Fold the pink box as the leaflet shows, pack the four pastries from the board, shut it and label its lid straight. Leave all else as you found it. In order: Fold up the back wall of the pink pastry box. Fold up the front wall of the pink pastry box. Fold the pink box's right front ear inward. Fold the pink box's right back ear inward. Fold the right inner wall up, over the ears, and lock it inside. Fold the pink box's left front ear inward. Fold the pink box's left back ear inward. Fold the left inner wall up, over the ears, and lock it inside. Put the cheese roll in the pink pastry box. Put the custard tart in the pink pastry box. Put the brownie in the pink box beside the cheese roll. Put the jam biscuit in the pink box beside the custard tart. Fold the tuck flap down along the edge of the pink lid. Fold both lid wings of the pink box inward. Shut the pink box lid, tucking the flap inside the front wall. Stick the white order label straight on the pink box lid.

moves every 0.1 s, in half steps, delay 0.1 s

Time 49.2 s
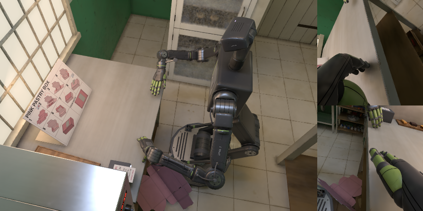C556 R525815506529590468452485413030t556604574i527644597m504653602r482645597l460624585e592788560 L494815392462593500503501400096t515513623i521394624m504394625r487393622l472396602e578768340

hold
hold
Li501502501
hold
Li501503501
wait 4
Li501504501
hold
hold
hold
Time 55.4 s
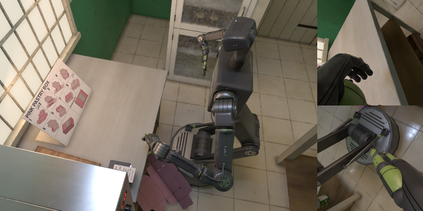C556 R626827572579520443454581464030t556604574i527644597m504653602r482645597l460624585e648752580 L501797391462593499502500400060t515491625i521416625m504415625r488415622l473417611e583761335

R582566519511504479500
R576560518511502479500
R546536510
R513510502504500497500
R498498499
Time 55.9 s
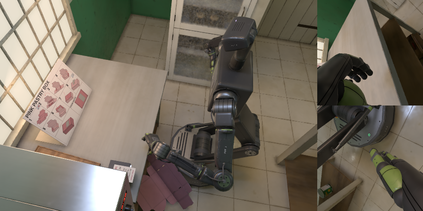C556 R642839576580512441465589471030t556604574i527644597m504653602r482645597l460624585e648758577 L501797391462593499502500400060t515491625i521416625m504415625r488415622l473417611e583761335

hold
hold
hold
R496498500 L497500501
R495500502 L496500503
hold
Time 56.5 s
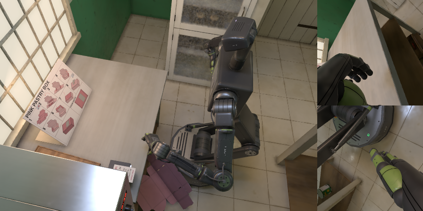C556 R642839576580513442465589471030t556604574i527644597m504653602r482645597l460624585e648758578 L501797391462593499502500400060t515491625i521416625m504415625r488415622l473417611e583761335

L497502501
R498498499
L498500499
B499499502
B496496509
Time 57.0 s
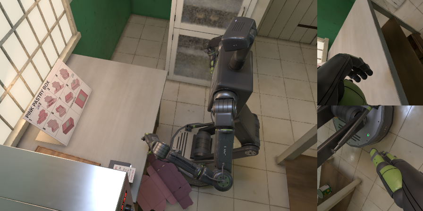C556 R641839576580513442465589471030t556604574i527644597m504653602r482645597l460624585e648758578 L501798391462593499502500400060t515491625i521416625m504415625r488415622l473417611e583761336

B491490521
B486483534
B481477545
B477472554
B473468562
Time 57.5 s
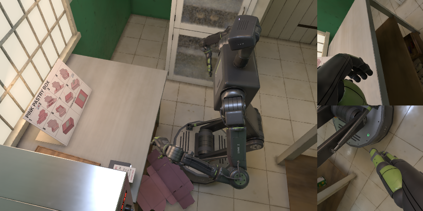C556 R634839587588513454469589467030t556604574i527644597m504653602r482645597l460624585e641758590 L522798385463593494516500401060t515491625i521416625m504415625r488415622l473417611e610761341

B471465569
B470463573
B470461575
B469461575
B470462573
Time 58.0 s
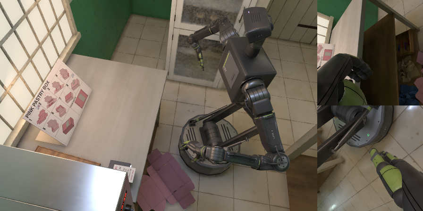C556 R617839607597513480480589460030t556604574i527644597m504653602r482645597l460624585e623758611 L565798381466593484543500410060t515491625i521416625m504416625r488415622l473417611e662761364

B472465569
B474468563
R497498496501500498500 B477472554
B481477545
B486483534
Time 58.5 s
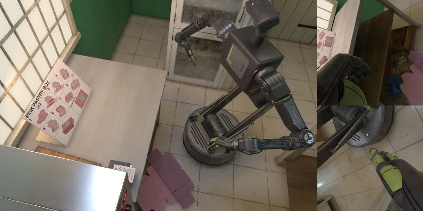C556 R599839620599512502490589456030t556604574i527644597m504653602r482645597l460624585e603758625 L599797388471593476562500422060t515491625i521416625m504416625r488415622l473417611e698761392

B491490522
B496496510
hold
hold
hold
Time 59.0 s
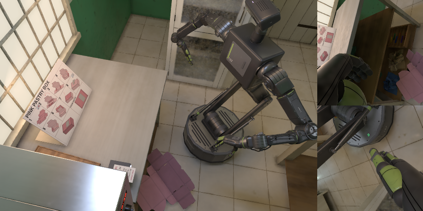C556 R596839620599512506492589456030t556604574i527644597m504653602r482645597l460624585e600758626 L605798389472593475566500424060t515491625i521416625m504416625r488415622l473417611e704761398

hold
hold
R500502500 L498502499
R499506497e500508500 L499508497e500508500
R499512497e500516500 L499516497e500516500
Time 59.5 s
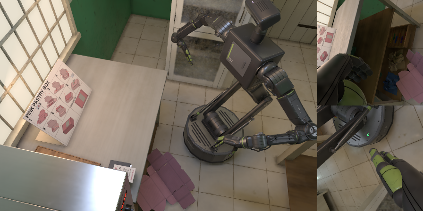C556 R596840621599512506492589456030t556604574i527644597m504653602r482645597l460624585e600759626 L605798389472593475565500424060t515491625i521416625m504416625r488415622l473417611e704762398

R498520499e499522502 L498522499e500524500
R500526500e499528502 L498528499e500530500
R498534499e500534500 L500534500e500536500
R498538499e500540500 L501540498e500538500
R498544499e499546497 L499546497e500542500
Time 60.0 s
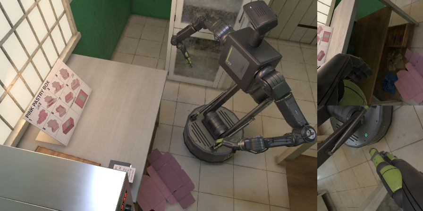C556 R596849621599512506492589456030t556604574i527644597m504653602r482645597l460624585e600768626 L605807389472593475565500424060t515491625i521416625m504416625r488415622l473417611e704770398

R499550497e498550495 L499550497e499544502
R499544497e499546497 L498544499e499542502
R500536500e502538501 L498538499e500540500
R500538500e500540500 L498540499e500540500
R498536499e500538500 L498538499e500538500
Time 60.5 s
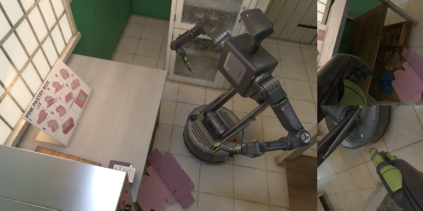C556 R596861621599512506492589456030t556604574i527644597m504653602r482645597l460624585e600780625 L605820389472593475565500424060t515491625i521416625m504416625r488415622l473417611e704782399

R498536499e500538500 L498536499e500538500
R498536499e499536502 L499536497e500538500
R498538499e500538500 L499540497e500540500
R498536499e500538500 L498538499e500538500
R500536500e502536501 L498536499e500538500
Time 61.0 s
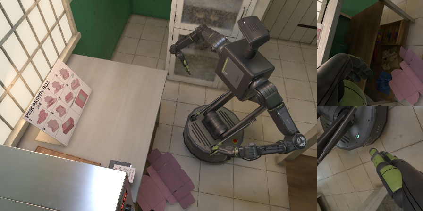C556 R596872621599512506492589456030t556604574i527644597m504653602r482645597l460624585e600791625 L605830389472593475565500424060t515491625i521416625m504416625r488415622l473417611e704793399

R500538500e500540500 L498540499e502538501
R498538499e500540500 L498540499e502538501
R499538497e500538500 L499538497e502540501
R499536497e500538500 L499538497e502540501
R500536500e500538500 L500538500e502538501
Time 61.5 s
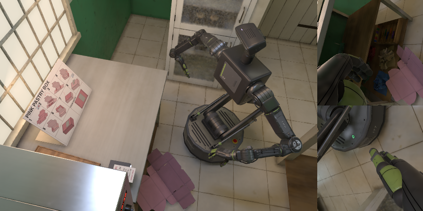C556 R596883621599512506492589456030t556604574i527644597m504653602r482645597l460624585e599802625 L605841389472593475565500424060t515491625i521416625m504416625r488415622l473417611e704803399

R500536500e500538500 L500538500e502538501
R498534499e501534503 L498534499e500538500
R498538499e500538500 L498538499e500540500
R498538499e500540500 L498540499e500540500
R501538498e502538501 L499540497e502538501
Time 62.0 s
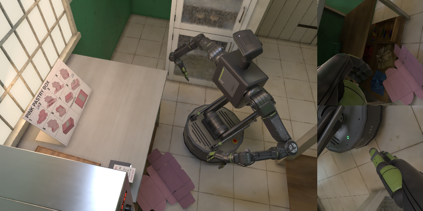C556 R596893621599512506492589456030t556604574i527644597m504653602r482645597l460624585e599812625 L605852389472593475565500424060t515491625i521416625m504416625r488415622l473417611e704814399

R500536500e502538501 L499538497e502538501
R500536500e502538501 L498538499e502538501
R498538499e500540500 L498540499e502540501
R498538499e499538502 L498538499e502540501
R498538499e500538500 L500540500e502540501
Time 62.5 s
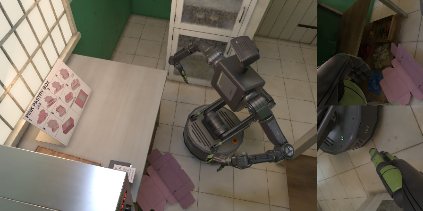C556 R596904621599512506492589456030t556604574i527644597m504653602r482645597l460624585e599823625 L605863389472593475566500424060t515491625i521416625m504416625r488415622l473417611e704825398

R500538500e500540500 L500540500e502540501
R501540498e502540501 L498540499e502540501
R501538498e502540501 L498540499e500540500
R498536499e502538501 L499538497e500540500
R498538499e500538500 L499538497e502540501
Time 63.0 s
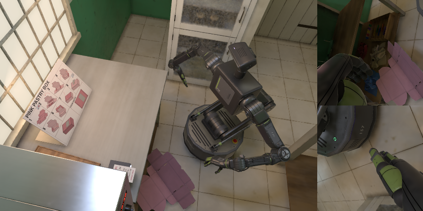C556 R596915621599512506492589456030t556604574i527644597m504653602r482645597l460624585e600834625 L605874389472593475565500424060t515491625i521416625m504416625r488415622l473417611e704836398

R500538500e500538500 L498538499e502540501
R500538500e500538500 L500540500e502540501
R500538500e502538501 L500540500e502540501
R498538499e500540500 L498540499e502540501
R498536499e500538500 L498538499e500538500
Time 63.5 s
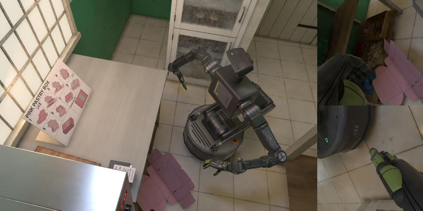C556 R596926621599512506492589456030t556604574i527644597m504653602r482645597l460624585e599845625 L605885389472593475565500424060t515491625i521416625m504416625r488415622l473417611e704847398

R500532500e501534503 L499532497e500536500
R500524500e504526506 L500526500e501534498
R500518500e502520505 L500518500e501526498
R498512499e501512503 L498512499e500516500
hold
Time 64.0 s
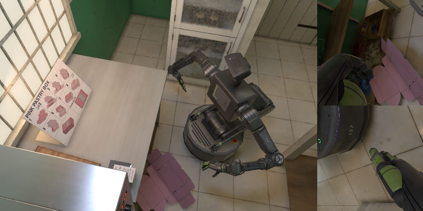C556 R596933621599512506492589456030t556604574i527644597m504653602r482645597l460624585e600852626 L605891389472593475565500424060t515491625i521416625m504416625r488415622l473417611e704855398

L499504497
hold
hold
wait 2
L501504498501498498500
L502510496502494496500
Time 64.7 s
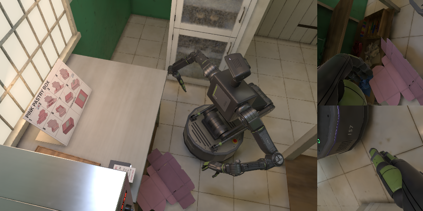C556 R596933621599512506492589456030t556604574i527644597m504653602r482645597l460624585e600852626 L605891389472593475566500425060t515491625i521416625m504416625r488415622l473417611e704855398

L501518494501488494500
L503526490502482492500e499512506
L505534487503476490500e497518510
L505542485504470488500e499518511
L505546485504466488500
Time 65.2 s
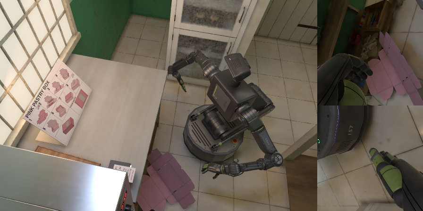C556 R596933621599512506492589456030t556604574i527644597m504653602r482645597l460624585e600852626 L607898386483595473577496436060t515491625i521416625m504416625r488415622l473417611e703858399

L506552483504462488500
L508556484504460488500
L507558486504456488500
L505560487500454491500e495522513
L503560490499452493500e496518512
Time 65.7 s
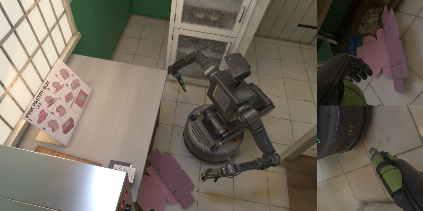C556 R596933621599512506492589456030t556604574i527644597m504653602r482645597l460624585e600852626 L609914382504597475595489470060t515491625i521416625m504416625r488415622l473417611e702863403

L501560494499452497500e495522515
L498558495497452501500e494526517
L495556497498452504500e491526518
L489552504496454507500e491526518
L485548508495458513500e491526518
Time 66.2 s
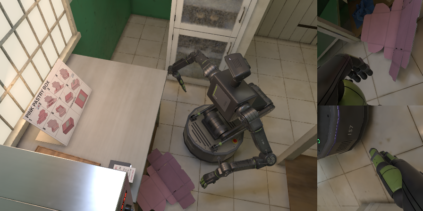C556 R596933621599512506492589456030t556604574i527644597m504653602r482645597l460624585e600852626 L609930381515597478598488515060t515491625i521416625m504416625r488415622l473417611e699870407

L480544512495462518500e490526520
L475538519496464521500e488524519
L470534523497468523500e486524518
L466528528496474525500e488524519
L462522535499478529500e487522520
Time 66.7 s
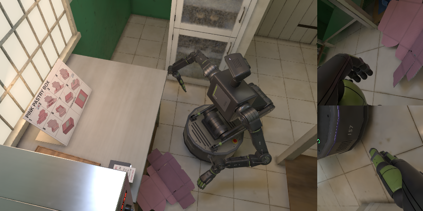C556 R596933621599512506492589456030t556604574i527644597m504653602r482645597l460624585e600852626 L602941386504598479588507547060t515491625i521416625m504416625r488415622l473417611e696877412

L460516538501482530500e488520519
L461512541503488530500e487518516
L462508544503490529500e487518516
L461504545506494528500e488516514
L463502546507496526500e488514514
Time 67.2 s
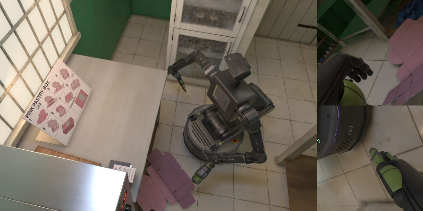C556 R596933621599512506492589456030t556604574i527644597m504653602r482645597l460624585e600852626 L591944397480596480576528559060t515491625i521416625m504416625r488415622l473417611e692882417

L468500545506498523500e489512512
L474500543507500522500e493510510
L477498537506502519500e494508508
L480496530506502514500e494506508
L486498524505500512500e495506506
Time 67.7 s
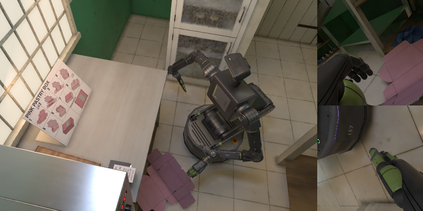C556 R596933621599512506492589456030t556604574i527644597m504653602r482645597l460624585e600852626 L582944409461591485569540561060t515491625i521416625m504416625r488415622l473417611e690885419

L491500518505500507500
L495500509503502504500
hold
hold
hold
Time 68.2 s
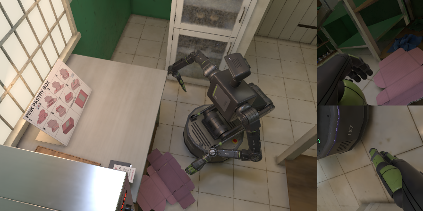C556 R596933621599512506492589456030t556604574i527644597m504653602r482645597l460624585e600852626 L581943413456589488567541561060t515491625i521416625m504416625r488415622l473417611e689886420

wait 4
L501534498t500499500i500501500r500501500l499497498
L502568501t500494500i500504500m500502500r500502500l499498498
L503580504502498501500t500499500i500501500m500501500l499497498e481526537
L504576502t500492499i500505500m500503499r500503500l500501499
L498572499t500500499i500501500m499500500
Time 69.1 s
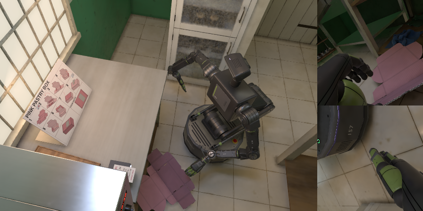C556 R596933621599512506492589456030t556604574i527644597m504653602r482645597l460624585e600852626 L581957413456589488567541562055t515488625i521418625m504417625r488416622l473415609e686891428

L490564497501500498500t500493499i500504500m500502500r500504500l500503500
L483550494t500500501i500501500m500503500
L480538487t500494500i500503500m500502500r500504500l500504500
L476532486t500500501m500504500
L473528486t500494499i500504500m500501500r500504500l500504500
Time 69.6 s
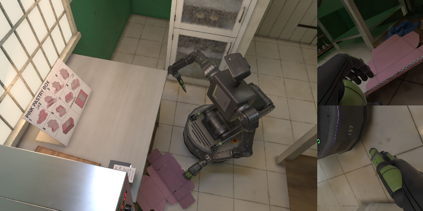C556 R596933621599512506492589456030t556604574i527644597m504653602r482645597l460624585e600852626 L577972411456589488567541562046t515482624i521422625m504420625r488422622l473420609e675895433

L473526486t501485497i500508499m500504499
L475524487t500498500i500501500m500501500
R501498498 L487514491t501490499i500505500m500504500
Lt499508502i500498501
hold
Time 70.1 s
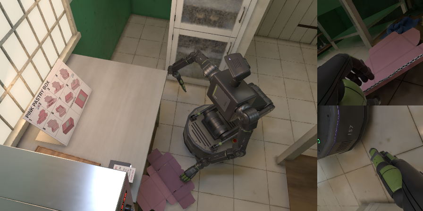C556 R596933621599512506492589456030t556604574i527644597m504653602r482645597l460624585e600852626 L572978408457589488567541562031t516472623i521428625m504424625r488425622l473423609e667896433

L499500497t499499501i500504500m500504501r500505500l500504500
L499500497t500495500
Lt500494500i500506500m500504501r500505500l500504500
Lt500495500i500505500m500506500r500505500l500505500
Lt500495500i500505500m500506500r500505500
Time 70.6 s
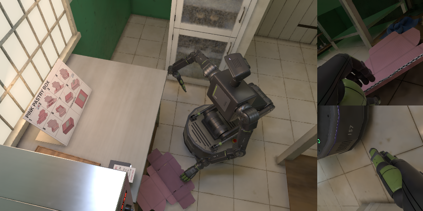C556 R596933621599512506492589456030t556604574i527644597m504653602r482645597l460624585e600852626 L571977408457589488567541562026t515472625i521433625m504430626r488430622l472427609e666896433

Lt500495500i500505500m500506500r500505500l500505500
Lt500495500i500505500m500506500r500505500l500505500
Lt500495500i500505500m500506500r500505500l500505500
Lt500495500i500505500m500506500r500505500l500506500
Lt500495500i500505500m500506500r500505500l500506500
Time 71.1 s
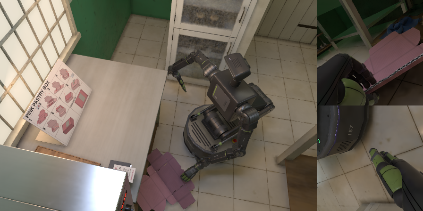C556 R596933621599512506492589456030t556604574i527644597m504653602r482645597l460624585e600852626 L571977408457589488567541562009t515465625i521441626m504440626r488438622l472435609e666896433

Lt500495500i500506500m500506500r500505500l500506500
Lt500499499i500501499m500502499r500506500l500507500
Lt501488495i500506497m500504497r500507500l500507500
Lt503477490i500511495m500506496
Lt504470486i499515494m501508496r500505498
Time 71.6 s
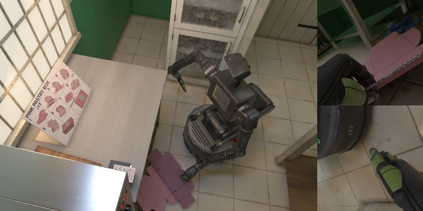C556 R596933621599512506492589456030t556604574i527644597m504653602r482645597l460624585e600852626 L571977408456589488567541562001t515460624i521445625m504444625r488446622l472446610e666896433

Lt504472487r501506497
Li499515494
hold
hold
Lt503473486
hold
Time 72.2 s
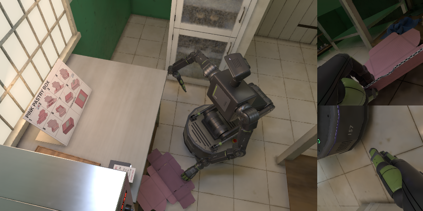C556 R596933621599512506492589456030t556604574i527644597m504653602r482645597l460624585e600852626 L571977408456589488567541562000t516459624i521445625m505445625r488446622l472447609e667896432

L499504502
hold
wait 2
L504486500
L508472502
L511468501
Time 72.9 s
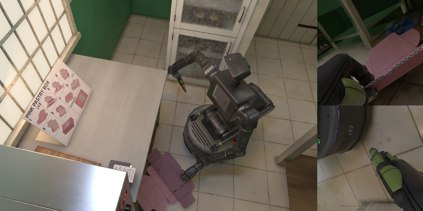C556 R596933621599512506492589456030t556604574i527644597m504653602r482645597l460624585e600852626 L572975408456589488567541562000t516458623i522445625m505445625r488447622l472447609e670896433

L510466503
L513466502
L511466501t502475487i498516492
L513462500e531486480
L516460499
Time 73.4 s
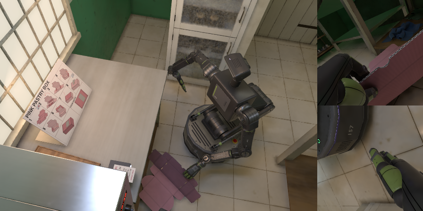C556 R596933621599512506492589456030t556604574i527644597m504653602r482645597l460624585e600852626 L575966409457589488567541562000t516457623i520444625m505446624r488449621l472447609e679894430

L521458495
L526456493t502478489i501520491
L531452491
L537452489
L539452486
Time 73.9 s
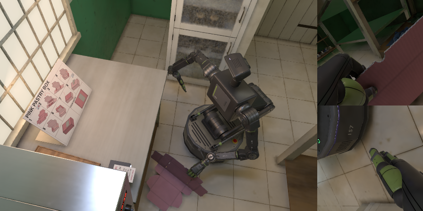C556 R596933621599512506492589456030t556604574i527644597m504653602r482645597l460624585e600852626 L583953408457589488567541562000t517456622i520443625m505446624r488450621l472447609e690887423

L539454484e542462465
L539454486t500478489e540458466
L538452488e540458471
L539452486e539456472
L539454484e537452472
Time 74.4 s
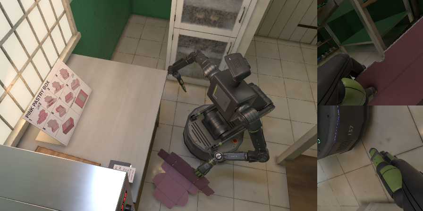C556 R596933621599512506492589456030t556604574i527644597m504653602r482645597l460624585e600852626 L594940404457589488567541562000t516456622i520443625m505446624r488449621l472447609e701875414

L539452486e534448472
L536456487e531448475
L522474491t500479490m500505498r500503498e519468485
L506492496e506490496
Le502500501
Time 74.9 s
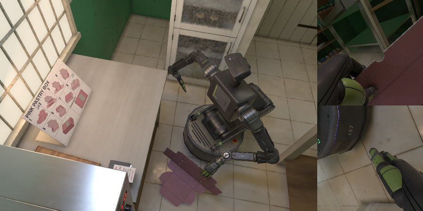C556 R596933621599512506492589456030t556604574i527644597m504653602r482645597l460624585e600852626 L602930402457589488567541562000t516456622i520443625m505446625r488449621l472447609e708865409

hold
hold
R500494500 L498496499
R500488500e500490500 L498490499e502490501
R498482499e501484498 L501482498e501482503
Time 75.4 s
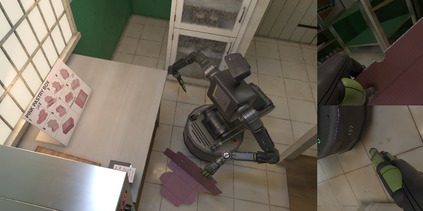C556 R596932621599512506492589456030t556604574i527644597m504653602r482645597l460624585e600851626 L602930402457589488567541562000t516456622i520443625m505446625r488449620l472447609e707865409

R498476499e501478498 L501476498t499479490e501476503
R501470498e500470500 L500472500e501470503
R500462500e500464500 L498464499e499464502
R500456500e500458500 L498458499e500460500
R499452497e501454503 L500452500e503456499
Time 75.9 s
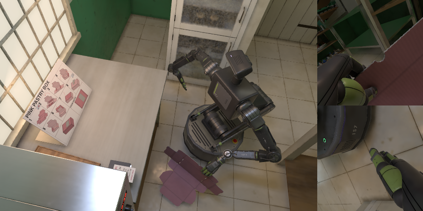C556 R596924621599512506492589456030t556604574i527644597m504653602r482645597l460624585e600842626 L602921402457589488567541562000t516456622i520443625m505446625r488449620l472447609e707855409

R498448499e502450505 L500450500e502454496
R500452500e501454503 L499452497e502456496
R500458500e502458501 L499458497e500460500
R498460499e500462500 L500462500t499480491i499521490e501462503
R498458499e500460500 L500462500e502462501
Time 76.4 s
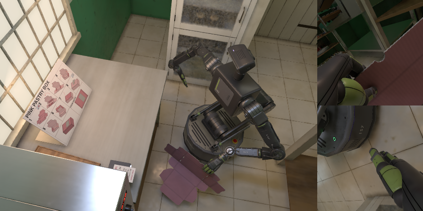C556 R596911621599513506491589456030t556604574i527644597m504653602r482645597l460624585e600830627 L602909402457589488567541562000t516456622i520443625m505446625r488449620l472447609e708844408

R500460500e500462500 L500462500e502462501
R501462498e501464498 L498464499e501462503
R501460498e501462498 L498462499i497519491l501500500e501460503
R498456499e500458500 L498456499e502458501
R498458499e500460500 L501458498e502458501
